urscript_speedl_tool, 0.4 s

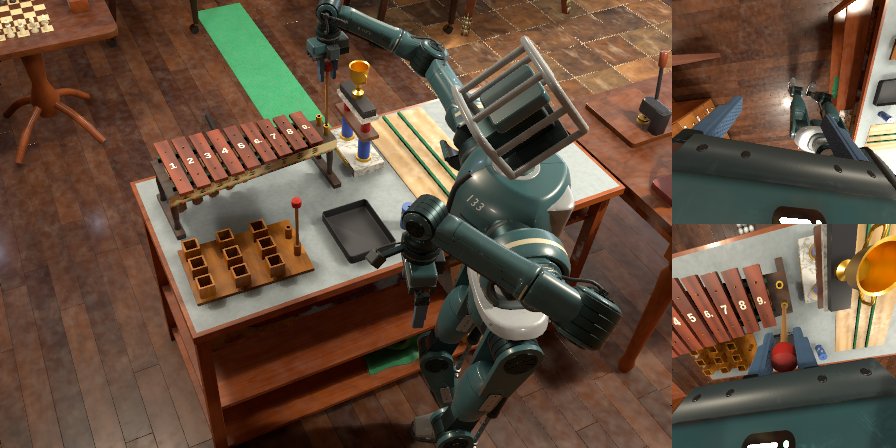R 2 1199 1774, 0 100 0, 89 1 45, 26. L 168 1069 866, 0 100 0, -8 0 100, 110. Base. Camera 1577, 2 71 70, 100 -2 0

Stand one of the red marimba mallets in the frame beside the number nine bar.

speedl(in_tool([0.002, 0.001, 0.018, 0.00, 0.00, 0.00]), a=5) # right
rq_move(255) # right
speedl(in_tool([0.000, 0.000, 0.000, 0.00, 0.00, 0.00]), a=5) # left
rq_move(0) # left
set_base([0.000, 0.000, 0.000])
